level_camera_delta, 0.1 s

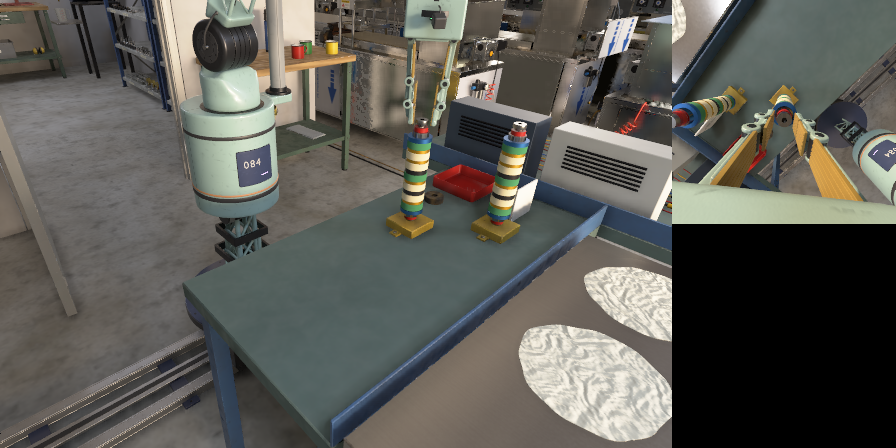R 206 301 991, 0 100 0, -97 0 23, 39. Camera 609, 1 52 85, 100 -2 0

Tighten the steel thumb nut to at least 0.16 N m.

R500500500500500500481
